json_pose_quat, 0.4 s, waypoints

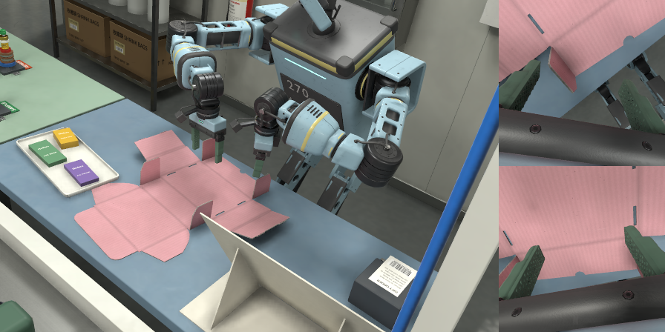R 511 -33 100, -1 8 -100, 1 -100 -9, 92. L 436 102 116, -9 -15 -98, -71 -69 17, 90. Base. Camera 1375 912 933, -62 -55 -56, -72 68 12
{"right": {"position": [0.511, -0.033, 0.100], "rotation": [0.043, -0.999, -0.005, 0.005], "gripper": 0.092}, "left": {"position": [0.436, 0.102, 0.116], "rotation": [0.088, 0.918, -0.386, -0.012], "gripper": 0.090}, "base": [0.000, 0.000, 0.000]}

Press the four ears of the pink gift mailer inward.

{"right": {"position": [0.532, -0.025, 0.075], "rotation": [0.010, -1.000, -0.005, 0.001], "gripper": 0.096}, "left": {"position": [0.439, 0.114, 0.113], "rotation": [0.047, 0.855, -0.516, -0.008], "gripper": 0.102}}
